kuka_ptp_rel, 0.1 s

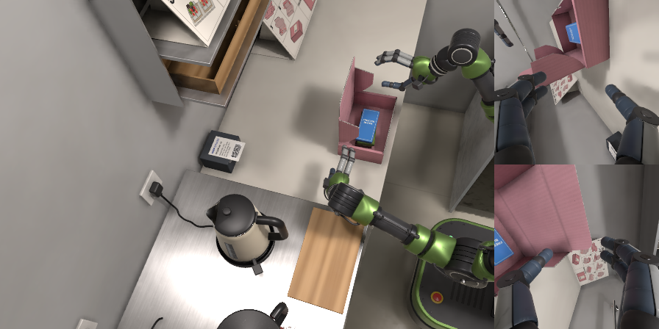R joints 12 3 136 15 -110 0, 571 -264 288, 94 5 -33, 34 -17 93, 72, tips 0 -45 146, 12 44 147, -12 44 147. L joints -6 16 91 24 -82 -83, 623 -8 138, 20 -91 -36, 31 41 -86, 88, tips 0 53 145, 12 -52 147, -12 -52 146. Torso joints 624. Base. Camera 471 605 1386, 30 -36 -88, -91 -38 -16

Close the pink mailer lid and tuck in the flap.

R: PTP_REL {A1 -4.14, A2 2.13, A3 -2.72, A4 -3.69, A5 0.28, A6 0.65}
R: GRIP(71.7)
L: PTP_REL {A1 -0.95, A2 4.30, A3 -8.88, A4 2.96, A5 0.06, A6 3.51}
L: GRIP(88.2)
